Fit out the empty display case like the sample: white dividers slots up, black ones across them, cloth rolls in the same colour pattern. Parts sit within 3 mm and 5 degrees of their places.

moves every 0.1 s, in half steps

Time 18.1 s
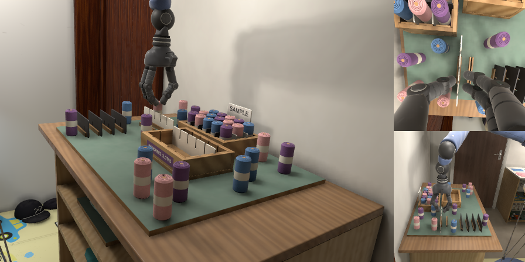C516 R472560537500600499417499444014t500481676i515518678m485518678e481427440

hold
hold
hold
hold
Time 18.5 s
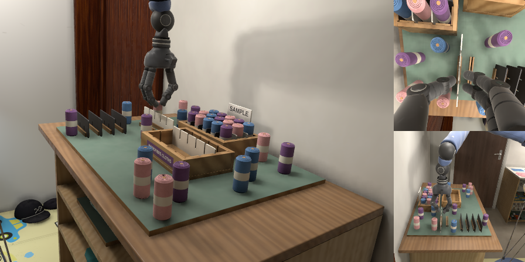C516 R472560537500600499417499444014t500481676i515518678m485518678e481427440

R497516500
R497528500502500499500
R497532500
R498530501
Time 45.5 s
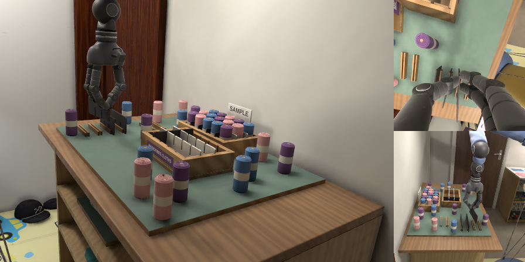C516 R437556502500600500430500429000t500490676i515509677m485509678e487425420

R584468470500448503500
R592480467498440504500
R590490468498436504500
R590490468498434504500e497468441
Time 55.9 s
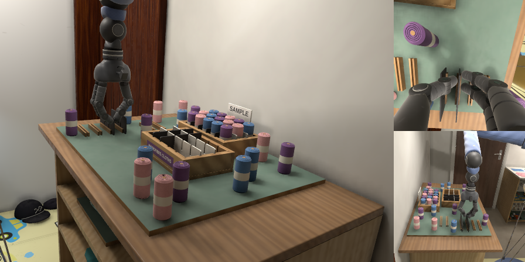C516 R438571511500600500417500444006t500485676i515513678m485513678e489443426

Rt500504500i500496500m500495500
Rt500504500i500495500m500495500
R497498500t500499500i500499500m500499500
R497486500t500507497i500495498m500495498
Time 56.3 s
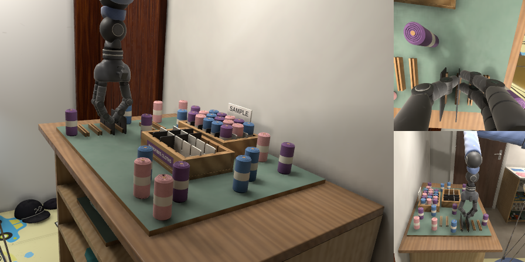C516 R438570511500600500417500444001t500487677i515510679m485510679e489443425

R497468502498500501500t500514493i500490495m500489495e497464495
R498446501t500520490i500486493m500485493
R506434498500496500500t500518491e490420485
R533446481500482500500t500518491i500486494m500485493e491404463
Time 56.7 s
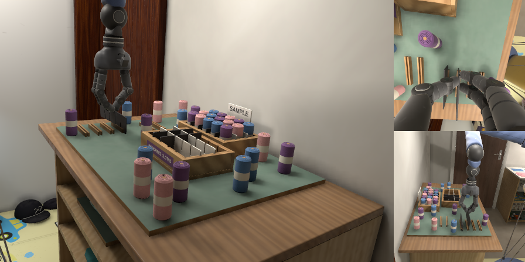C516 R439559510500600500418500443000t500489675i515509677m485509678e487432424

R561464464500468503500e498432435
R577480453501458504500e506462415
R584488450501450504500e511488411
R583492451501442504500e508496418
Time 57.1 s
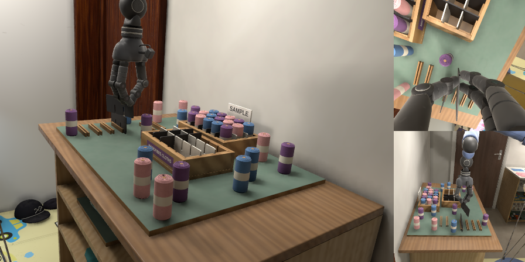C516 R456553500498600500440498420000t500489675i515509677m485509678e488422407

R581492452498436504500
R582490454500434503500
R581492452500432503500
R585494450498432504500
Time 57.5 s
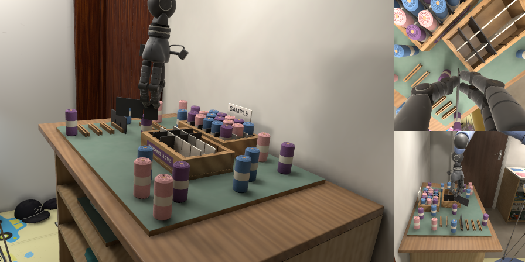C516 R474551489495600498486497401000t500489675i515509677m485509678e488418394

R583492451497434502500e489464471
R581492452498438501500e488462476
R581492452498442501500
R580494453498452501500
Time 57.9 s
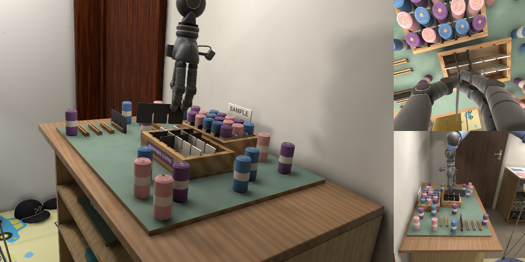C516 R494550477495600494534496406000t500489675i515509677m485509678e486411388

R572498456497462500500
R565500461497474500500
R554504469497486500500
R535512480499494498500
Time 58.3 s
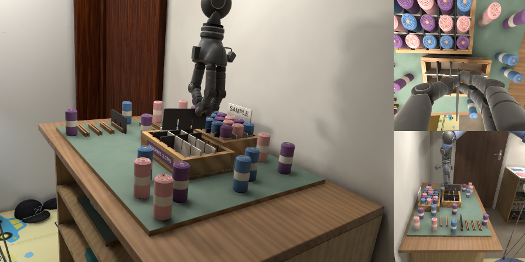C516 R509550468495600491553495415000t500489675i515509677m485509678e485410384

R516518491e506522488
R502514496
hold
R497498502
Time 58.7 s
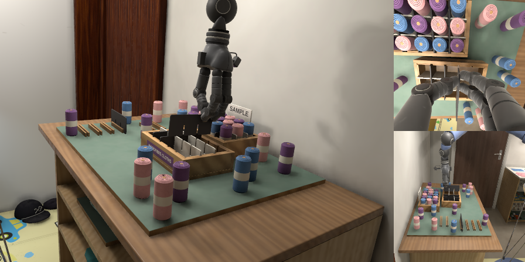C516 R512552467496600492553495416000t500489675i515509677m485509678e486413383

hold
hold
hold
R497504500
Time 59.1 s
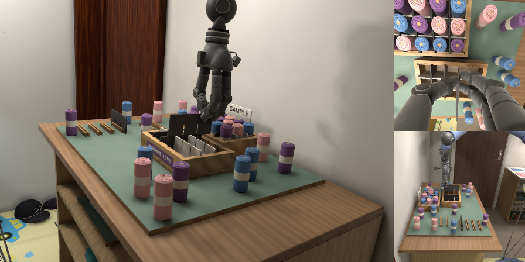C516 R511552467496600491553495416000t500489675i515509677m485509678e486413383

R496508498499500498500
hold
R496504501
hold
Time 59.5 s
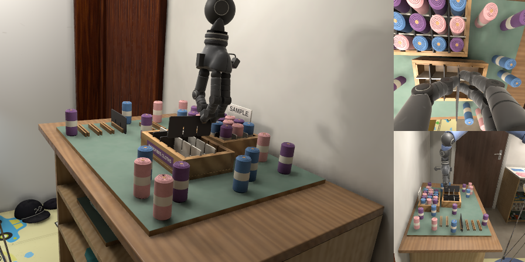C516 R511553466497600491553494416000t500489675i515509677m485509678e486413383

hold
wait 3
R498508501499502498500
R498516501
R498518501
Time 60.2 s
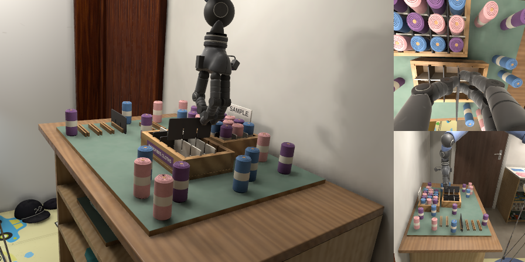C516 R511555466497600491553493415000t500489675i515509677m485509678e487415384

R498516501
R500514503
R502512503
R500510503502502499500
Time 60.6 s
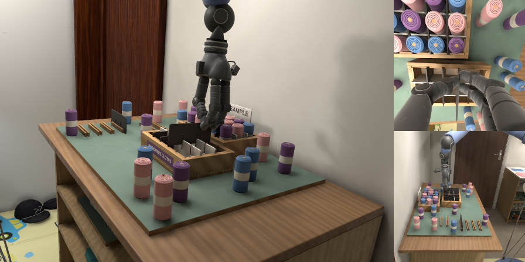C516 R512558467497600491553493415000t500489675i515509677m485509678e487417384

R496512501502502496500
R494516499503500493500
R493522497504500492500
R493524497504500495500
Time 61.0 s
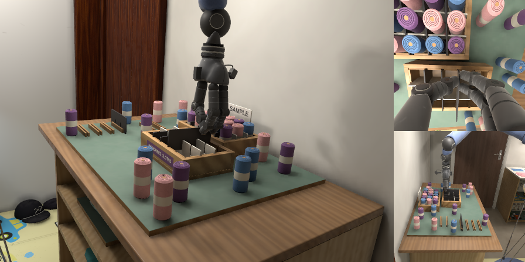C516 R511562466501600493552493415000t500489675i515509677m485509678e488419382

R496524501502500496500
R497522502
R498518501
R497510500
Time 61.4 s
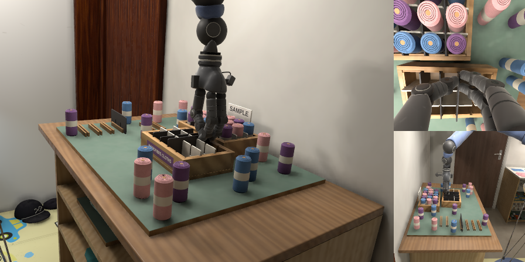C516 R511567466503600494552493415000t500489675i515509677m485509678e489422382

hold
hold
hold
Rt500509496i500493497m500492496
Rt500499500i500499500m500499500
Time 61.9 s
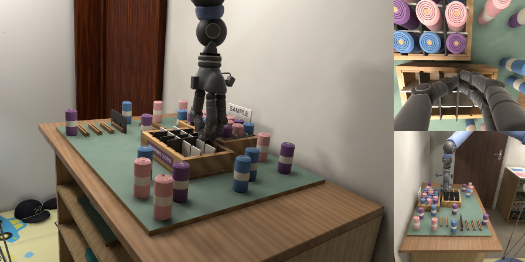C516 R511567466503600494552493415000t500489676i515509677m485509678e489422382

Rt500499500i500501500m500501500
Rt500498500i500503500m500503500
Rt500497500i500505500m500504500
Rt500495500i500507500m500507500
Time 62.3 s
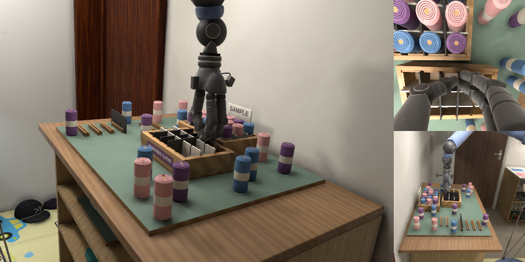C516 R511567466503600494552493415003t500486676i515511677m485512678e489422382

Rt500495500i500508501
Rt500497500i500508501
Ri500506501
Ri500505501
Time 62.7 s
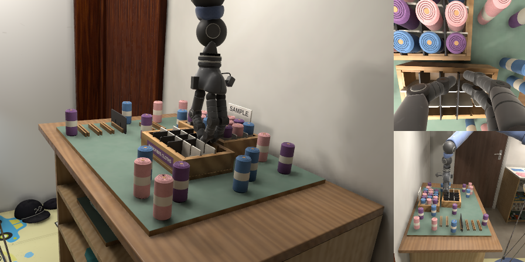C516 R511567466503600494552493415014t500481676i515519678m485517678e489422382

Ri500503501
Ri500502501
Ri500501501
hold
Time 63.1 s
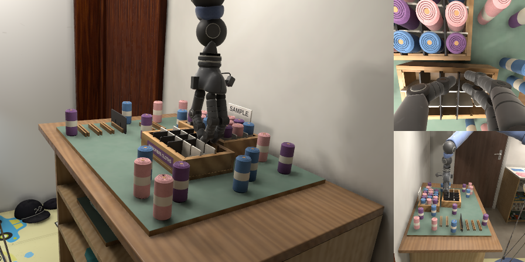C516 R511567466503600494552493415015t500481677i515520678m485517678e489422382

Rt500500501i500500501
hold
Ri500499500
R497490502i500499500
R497468502
R479458515501512502500i500499500
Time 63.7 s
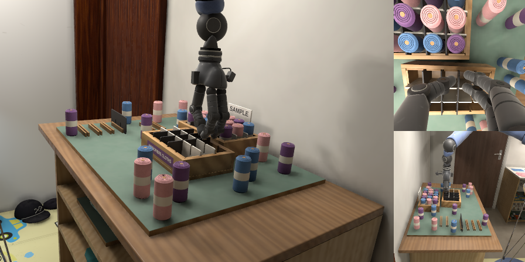C516 R511562466503600494550493414014t500481677i515519678m485517678e488420381

R447464540501528502500i500499500
R425476560500542500500e502496533
R415490567502552499500e504508544
R415496567502560499500e506516540
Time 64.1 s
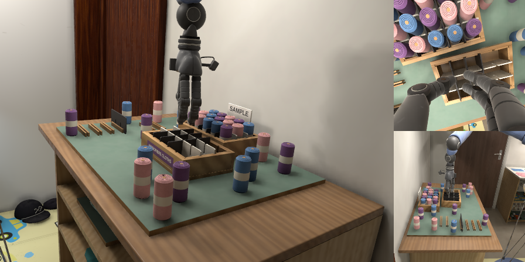C516 R494558479501600495518495402014t500481677i515518678m485517678e488419387

R413498564503566500500e506522540
R411498565503570500500
R411498568503572500500
R413498567503572498500
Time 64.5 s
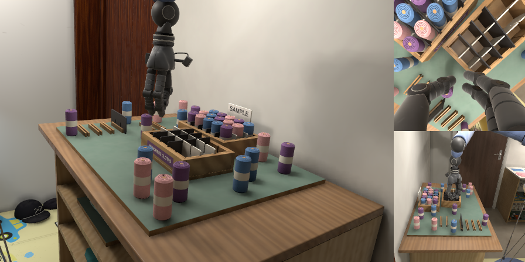C516 R475557494499600497465497407014t500481677i515518678m485517678e490425398

R413498567503570498500
R413496567502564499500e498518560
R414498566502558499500e494514568
R418502564502548499500e491514573
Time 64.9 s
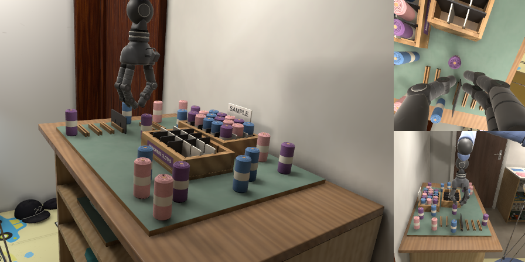C516 R456556509500600499426499433014t500481677i515518678m485517678e489430413

R426508555502534499500e489508567
R447514540502520499500e483484556
R472524520500508500500e489480533
R490522507e497492510
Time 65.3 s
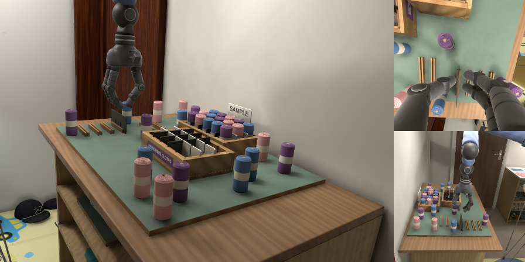C516 R446560516500600499418500443014t500481677i515518678m485517678e486429426

R498512501
hold
hold
hold
hold
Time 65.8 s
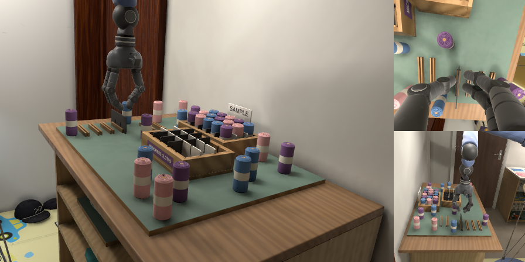C516 R446561516500600500418500443014t500481677i515518678m485517678e486429427

R500514500500502500500
R501528502
R501532502
R498532501
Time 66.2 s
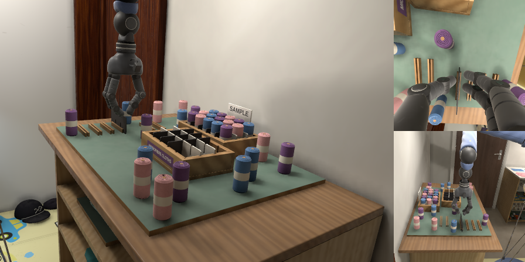C516 R447566516500600499417499444014t500481677i515518678m485517678e487433427

R496526501
R496522501
R498516501
R498512501
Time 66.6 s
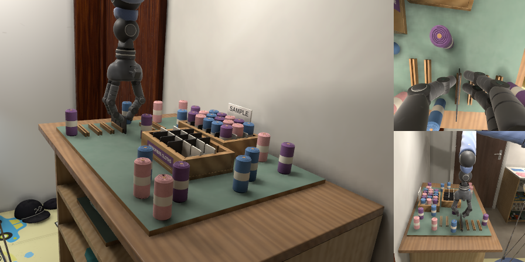C516 R447570516500600500417500444014t500481677i515518678m485517678e487437428

hold
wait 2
Rt500506500i500494500m500495500
hold
Rt500506500i500494500m500495500
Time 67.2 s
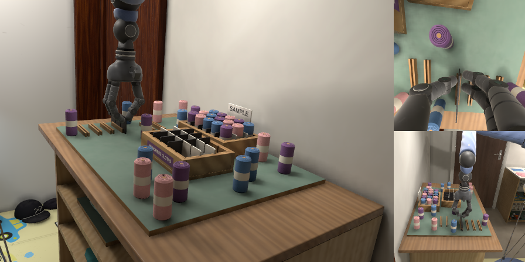C516 R447571516500600500417500444007t500485677i515514679m485514678e487437428

Rt500506500i500494500m500495500
Rt500505500i500494500m500495500
Rt500501500i500499500m500495500
Rt500508496i500494497m500495497
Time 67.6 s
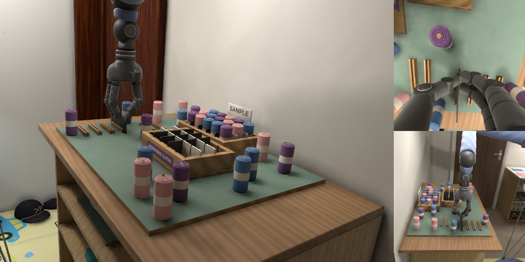C516 R447570516500600500417500444000t500488678i515511679m485511679e487437428

Rt500516492i500488494m500490495
Rt500522489i500484492m500486493
Rt500520489
R498492501t500520490i500484493m500485493
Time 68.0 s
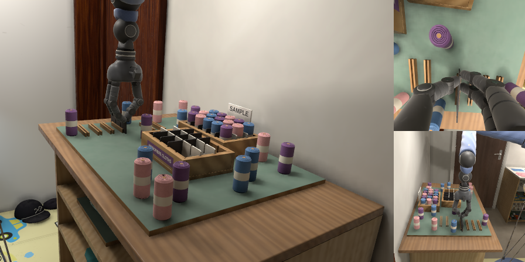C516 R447571516500600500417500444000t500490676i515510678m485510678e487437428

R498476501
R499454498502494499500
R502436496500486500500e495444479
R513426491501478502500e492432469
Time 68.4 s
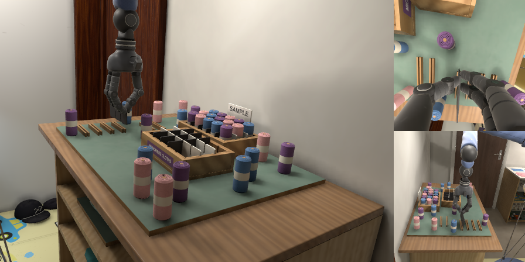C516 R447561515500600500420500440000t500490676i515510678m485510678e486430426

R525424480500470503500
R540434467500462503500
R555452453500458503500
R568472444500454503500
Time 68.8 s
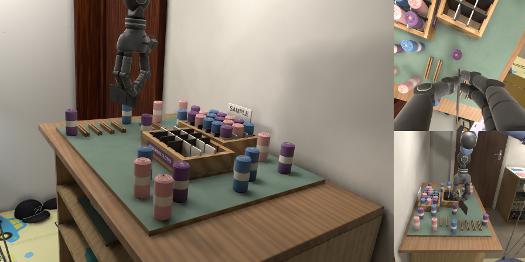C516 R456546508499600500440499420000t500490676i515510678m485510678e486417412

R573490441500450503500e499470427
R575500439498446504500
R575504440498446504500
R574506438500444503500
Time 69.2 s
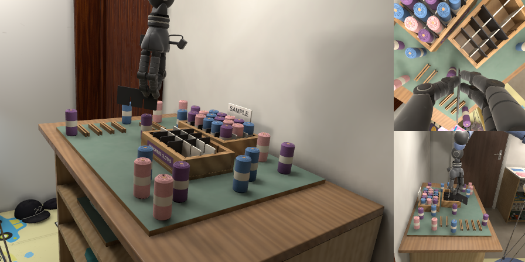C516 R474545494496600499476498403000t500490676i515510678m485510678e486412397

R574504438498444501500
R574504438497446502500e492476461
R575506440497448502500e491476467
R575506440498452501500e491480467
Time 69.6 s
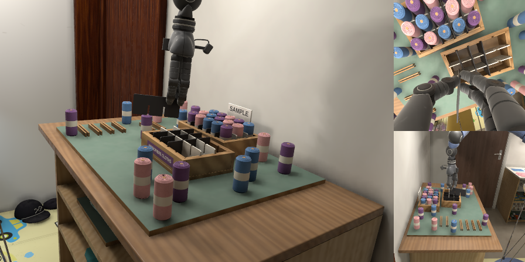C516 R491546479495600496518497402000t500490676i515510678m485510678e485408388

R574506438497456500500
R570504440497460500500
R568504444497466500500e504520458
R562508449499476498500e508530455
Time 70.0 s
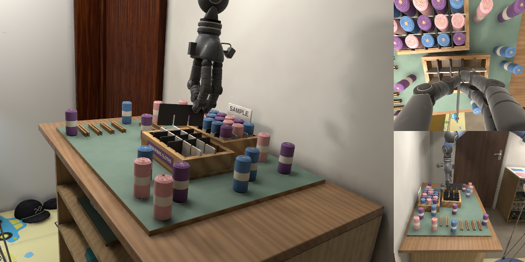C516 R508547466496600493547496412000t500490676i515510678m485510678e484408379

R554516455499486498500e506524467
R538516468499492498500e507528475
R520520483e509534481
R507516495e507528490
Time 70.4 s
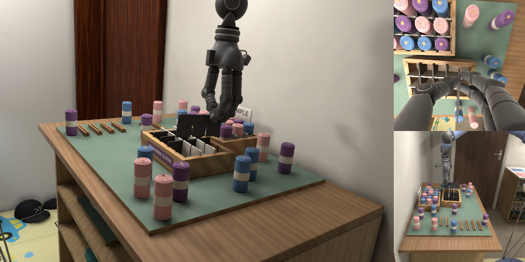C516 R517551458497600493553495416000t500490676i515510678m485510678e486415373

R500508500
hold
R497500502
hold
